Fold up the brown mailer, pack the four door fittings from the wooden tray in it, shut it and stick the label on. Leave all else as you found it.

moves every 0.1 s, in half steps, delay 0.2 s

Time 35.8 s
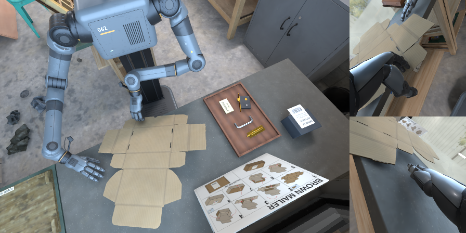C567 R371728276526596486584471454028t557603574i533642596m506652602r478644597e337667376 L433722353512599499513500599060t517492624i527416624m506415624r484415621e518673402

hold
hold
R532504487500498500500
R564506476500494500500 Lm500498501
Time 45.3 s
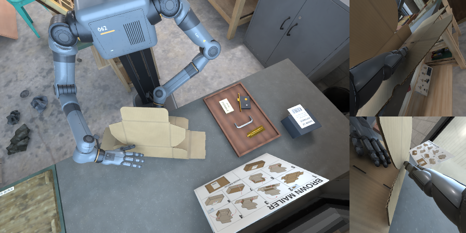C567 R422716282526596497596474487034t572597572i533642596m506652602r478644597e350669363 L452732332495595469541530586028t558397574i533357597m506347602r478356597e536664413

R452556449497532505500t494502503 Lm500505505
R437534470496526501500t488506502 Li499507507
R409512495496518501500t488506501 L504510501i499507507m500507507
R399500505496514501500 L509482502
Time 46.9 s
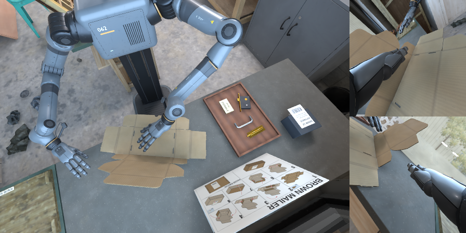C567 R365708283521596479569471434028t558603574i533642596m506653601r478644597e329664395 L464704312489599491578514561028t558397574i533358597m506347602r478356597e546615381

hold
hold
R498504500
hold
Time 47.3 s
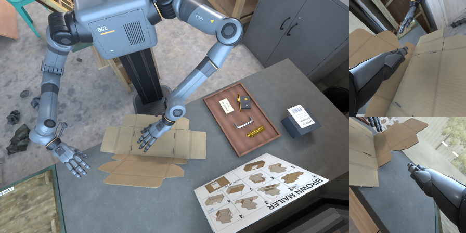C567 R365708282521596480569471434028t558603574i533642596m506653601r478644597e329664395 L464704312489599492578514561028t558397574i533358597m506347602r478356597e546615381

hold
hold
Lt504502501i500502502
Lt519521513i499510511m500507507r500502503
Lt520550531i498518517m500522516r501511511
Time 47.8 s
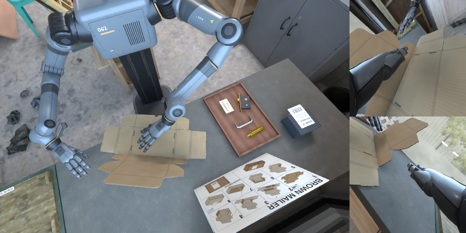C567 R365708282521596480569471434028t558603574i533642596m506653601r478644597e329664395 L464704312489599492578514561028t558397574i533358597m506347602r478356597e546615381

Lt497578545i497527521m500531519r502523518
Lt454592539i497527517m500532515r503526518
Lt444571522i498519510m500526508
Lt454543504i499510505r502516507
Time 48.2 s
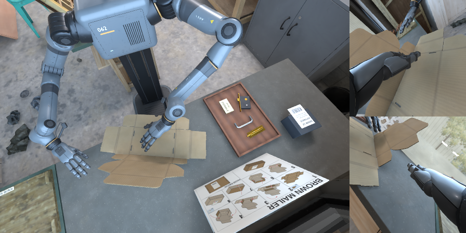C567 R365708282521596480569471434028t558603574i533642596m506653601r478644597e329664395 L464704312489599492578514561052t578439601i531374613m506367616r479366607e546615381

Lt478519497r501511504
Lt490508498
hold
hold
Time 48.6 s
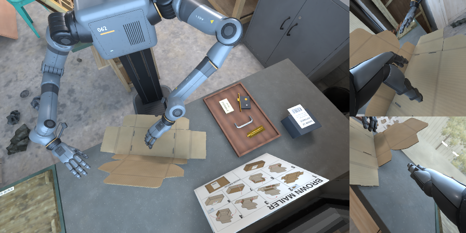C567 R365708282521596480569471434028t558603574i533642596m506653601r478644597e329664395 L464704312489599492578514561096t521510623i529393623m506392624r482390620e546615381

Rt503498501i500499502
Rt518481511i499491510m500494506r500498503
Rt521453530i497478520m500481515r501491510
Rt501424544i496469523m500469518r502481516
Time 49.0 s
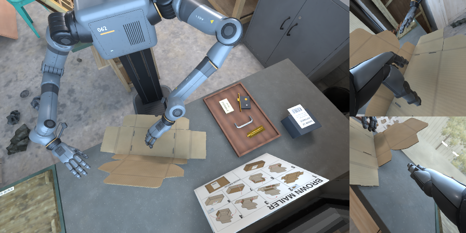C567 R365708282521596480569471434028t559603574i533642596m506653601r478644597e329664395 L464704312489599492578514561096t517513622i529395624m506393624r482393621e546615381

Rt458409541i497477516m500464517r503470520
Rt441425522i498485508r502478513
Rt456455505i499492504m500484504r502483508
Rt480478496m500493501r501490503
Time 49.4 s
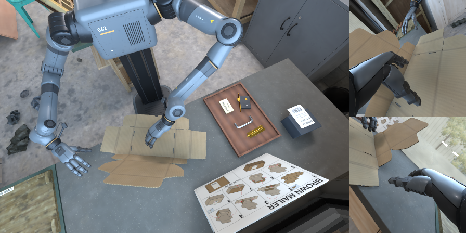C567 R365708282521596480569471434069t567533617i530615619m506623620r480626613e329664395 L464704312489599492578514561096t517513622i529395624m506393624r482393621e546615381

Rt490492497
Rt493497499r500497501
hold
hold
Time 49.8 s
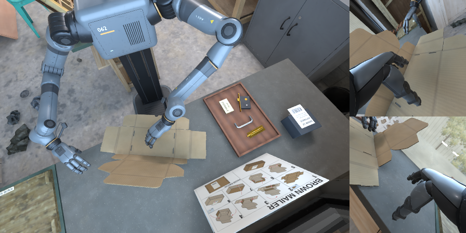C567 R365708282521596480569471434096t522488622i529607623m506607624r482607620e329664395 L464704312489599492578514561096t517513622i529395624m506393624r482393621e546615381

hold
hold
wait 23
R503498503i500499500m500499500r500499500 L500502498500504498500t500497501i500501500m500501500r500501500
R510494520500502498500t500506502i499494502m500494500r501494500 L498504488502518498500t499494502i500505501m500505500r500505500
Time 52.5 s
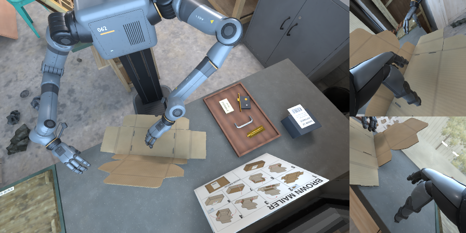C567 R365708282521596480569471434096t517487622i529607623m506607624r482607621e329664395 L464704312489599492578514561096t517513622i529395624m506393624r482393621e546615381

R518492537500506498500t500511501i499489501m500488500r501488500 L499506476503530495500m500505500
R520490545498506498500t500511501i499485501m500488500r501488500 L505502464501534494500m500505500r500505500
R525488552498506498500t500512500m500488500r501488500 L510502459501538494500t500495501i500496499m500500501r500503500e380420423
R536486566498508498500t499508500m500494500r501494500 L510508461500546492500t500490502i500499500m500501501e391472439
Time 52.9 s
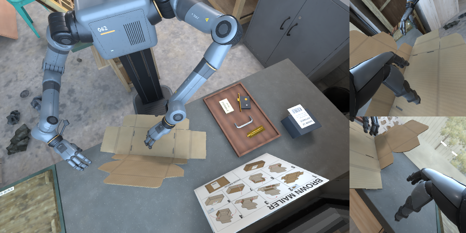C567 R367707287521596479567470432092t517492623i529601625m506601624r483601621e329664399 L464705309489599494585512551093t517508623i528403626m506396624r482397621e537604372

R547484576498510498500t500510501i500497500m500496500r501494500 L510516469502550491500t501500500i500496499m500501500e419516456
R551484577497512497500t500502500i500499500r500499500 L506520480504548491500t500495501i500499500m500503500e447536472
R553486575499512496500t500502500i500499500r500496500 L504522489504542491500t500490502i500504501m500505500e465546481
R554488570498510498500t500516499i499491500m500495500 L501522494503536493500t500483502i500508502m500506500e475546487
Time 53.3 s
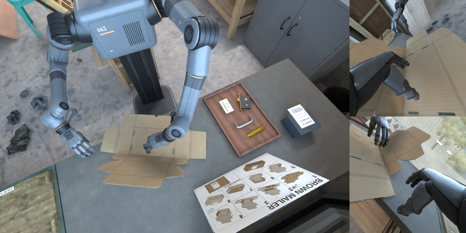C567 R374705301520595476563469428069t517505624i527590625m506591624r484590621e331664415 L466707301494600497598507519085t517501625i528402626m506398625r483400621e515595358

R555492566498510498500t500500499i500499500m500498500r500498500 L499526496502526498500t500488501i500506501m500504500e484544493
R556492564497512497500t500505500i500496500m500497500 L500532498t500495500e502548498
R555494556498512498500t500493500i500502500e522476557 L500536500t500518497i501493498m500496500e509544502
R553494548500510498500e454448522 L502530500i501490497e509536504
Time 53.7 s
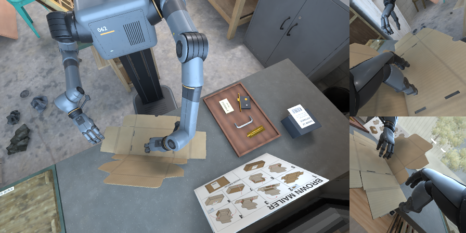C567 R386703316519594473556467424054t517515624i527584625m506587625r484586621e343665433 L466712299498600501600502492067t517489627i528408627m506404625r483400621e508605355

R550498545500508498500e451452510 L498524498i501490497e507530505
R552500544497508497500e501478524 L500524500500500498500t500510498e505524503
R562500542497510497500e548498543 Lt499508498i501494498
R569500537498512498500e581506552 L508520500i501493497
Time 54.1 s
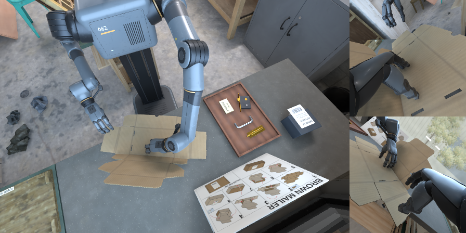C567 R398701328517594470548465420061t517509624i527586625m506587625r484586621e341658442 L466717299499600500600501491082t517502625i528405627m506401625r483400621e510613356

R570500530498512498500e590504550 Lt500505498i501492496
R575502527500508498500e572504532 Lt500506498i501492495
R585508525e549508510 Li501493495m500500501
R599518522e537520492 Li500498499
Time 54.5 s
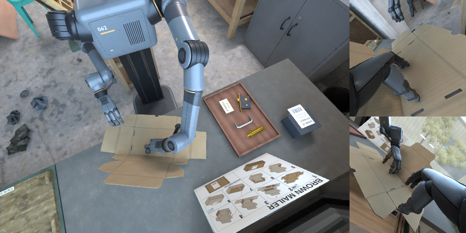C567 R412701337516593466540462417061t517508624i527586625m506586625r484586621e357658453 L466718299498600500600502491089t517506624i528402626m506399624r483400621e510614356

R608526520e530532479 Li500502502
R600534518e520536469 Lt500502500
R583544513e506538460 Li500503502
R552560505e489536455
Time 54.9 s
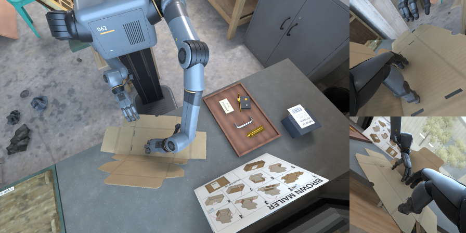C567 R434705343516593466539463416061t517508624i527586625m506586625r484586621e367662452 L466718299498600500600502491094t517508623i529397623m506400624r483400621e510614356

R522574497502498500500e476530456 Lt500501500
R505554495e479518470 Li500501500
R499522496 Lt500501500m500501502
hold
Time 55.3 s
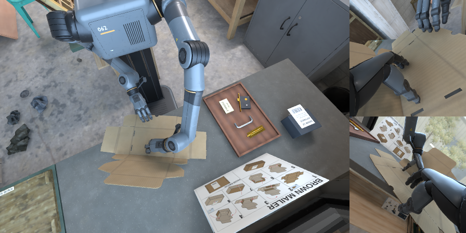C567 R446717345515593466539463416061t517508624i527586625m506586625r484586621e366669443 L466718299497600500600503491092t517508623i528400625m506399624r483400621e511614356

Lt500501500
Lt500499501i500502501m500502501
Lt500491502i500505501m500504500
R501500494500500500500 Lt500484503i499509502m500506501
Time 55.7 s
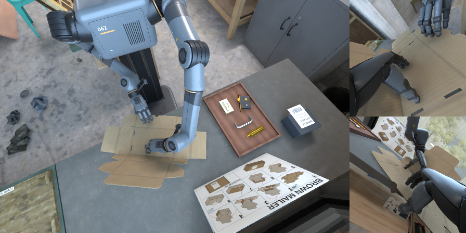C567 R446720345516593466539463416061t517508624i527586625m506586625r484586621e365670442 L466718299497600500600503491091t517508624i528401625m506399625r483400621e511614356

R500500492 Lt500479503i499511501m500507500
Lt500482503i500508501
hold
Lt500486502i500505501m500503501
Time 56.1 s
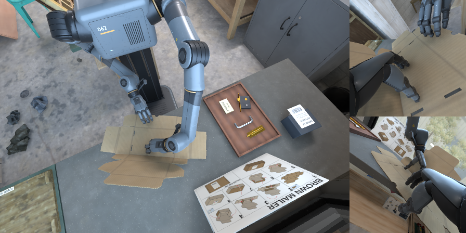C567 R445720345516593466539462416061t517508624i527586625m506586625r484586621e365670441 L466718299498600500600502491086t516504624i528405626m506399624r483400621e511614356

Lt500490502i500502501m500501501
Lt500496501i500499500m500499501
L498524502t500499500i500498499m500498500
L498526502t500498500
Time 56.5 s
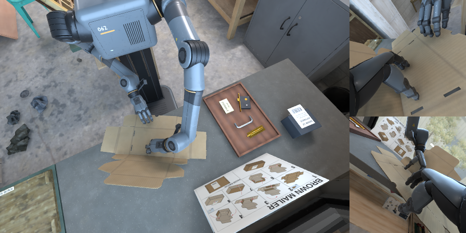C567 R445720344516593466539462416061t517508624i527586625m506586625r484586621e365670441 L467717299498600500600502491080t516501625i528406626m506404624r483400621e510614356

hold
Lt501498500i500497500
Lt501499500m500497501
Lt501500500i500496500
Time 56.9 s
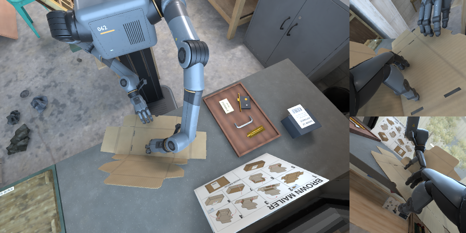C567 R445720345516593466539462416061t517508624i527586625m506586625r484586621e365670441 L467717299499600500600501491082t516503624i528406625m506404624r483400621e510614356

R502500489 Lt500501500
R504496469e488520464
R505486454e480528443 Lt500501500i500498499m500496501
R501468457e484522454
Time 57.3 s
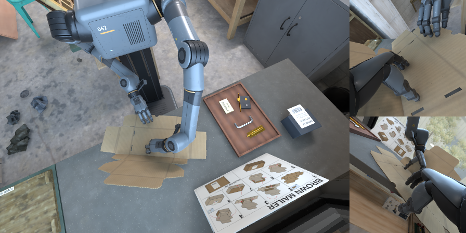C567 R446720343516593466539463416061t517508624i527586625m506586625r484586621e365671441 L466717299498600500600502491084t517505624i528403626m506405624r483400621e510614356

R498450464e492514471 Lm500495501
R498446470t498509500e495510477
R498452472t498504501i500497500m500496500r500496500e497510478
R498464472498502500500i500496500m500495500r500495500e500510480
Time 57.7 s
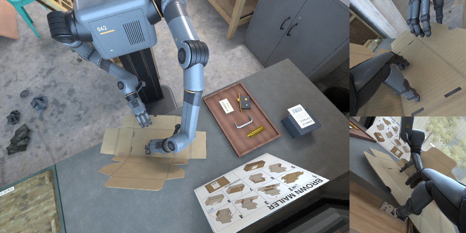C567 R445712336516593467539463416071t519499623i527586625m506586625r484586621e362675432 L466718298498600499600502492086t516505624i528401625m506404624r483400621e510614356

R497472474i500496500m500495500e500508482
R495480477i500500499m500501500r500495500e499506484
R495486477t499515501i500496500m500499500e499506484
R494490473t499528500i499490499m500496499e500508482
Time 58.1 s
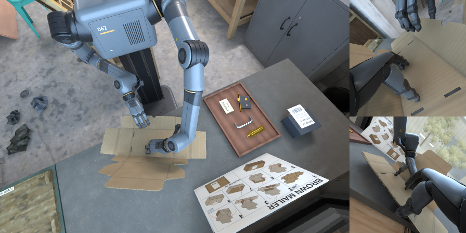C567 R445704332516593466538462416068t518497623i527582625m506582625r484582621e362677428 L466718298498600499600502492086t516505624i528401625m506404624r483400621e510614356

R494492471t500541496i499482498m500491498
R496494470t501539494i499483497m500491498
R498496470t503536488i498480495m500485497r500498500
R498498470t499493501i501507502m500498502r500495500
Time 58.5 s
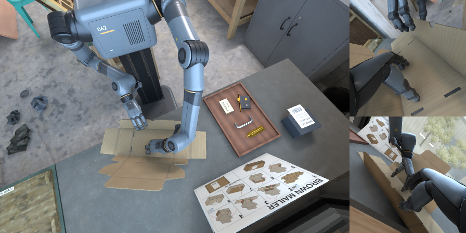C567 R444702327515593466539463416035t517522624i526569623m506577623r485579621e362679424 L466718298498600499600502492086t516505624i528401625m506404624r483400621e510614356

R496500472t498487503i500506503r500496500
R495504475498500498500m500500503r500495500
R495510477t499505500i500497500m500498500r501492500
R495514475496500499500t501523494i499488497m500494498r501490500
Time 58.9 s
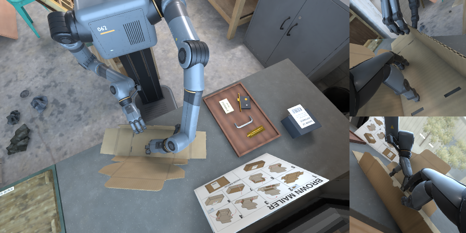C567 R443701322516593466539462416028t518526623i525568624m506572625r485575621e362680419 L466718298498600499600502492086t516505624i528401625m506404624r483400621e510614356

R494520471t500520495i499491498m500497498
R494528462t500511497i500496499m500498499r500495500
R498532462t499498501i500503501m500501501r500497500
R499522476m500500501r500497500
